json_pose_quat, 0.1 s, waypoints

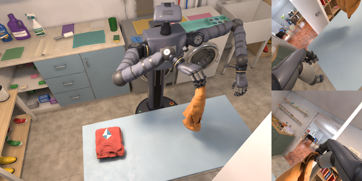R 586 -25 551, 58 28 -77, 69 34 64, 0, tips 16 48 121, 20 62 126, 3 58 124, -12 54 122, -28 57 109. L 441 401 188, 0 0 -100, -96 29 0, 49, tips 15 -15 125, 21 -79 125, 4 -79 126, -13 -80 122, -28 -81 109. Base. Camera 1121 -456 1237, -65 13 -75, 26 96 -6
{"right": {"position": [0.586, -0.025, 0.551], "rotation": [0.181, 0.496, 0.799, 0.290], "gripper": 0.000, "thumb": [0.016, 0.048, 0.121], "index": [0.020, 0.062, 0.126], "middle": [0.003, 0.058, 0.124], "ring": [-0.012, 0.054, 0.122], "little": [-0.028, 0.057, 0.109]}, "left": {"position": [0.441, 0.401, 0.188], "rotation": [0.000, -0.595, 0.804, -0.001], "gripper": 0.049, "thumb": [0.015, -0.015, 0.125], "index": [0.021, -0.079, 0.125], "middle": [0.004, -0.079, 0.126], "ring": [-0.013, -0.080, 0.122], "little": [-0.028, -0.081, 0.109]}, "base": [0.000, 0.000, 0.000]}

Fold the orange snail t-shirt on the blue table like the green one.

{"right": {"position": [0.586, -0.024, 0.551], "rotation": [0.180, 0.498, 0.798, 0.288], "thumb": [0.018, 0.065, 0.111], "index": [0.020, 0.044, 0.118], "middle": [0.004, 0.052, 0.122], "ring": [-0.013, 0.056, 0.122], "little": [-0.028, 0.058, 0.109]}, "left": {"thumb": [0.015, -0.014, 0.125], "index": [0.021, -0.078, 0.125]}}
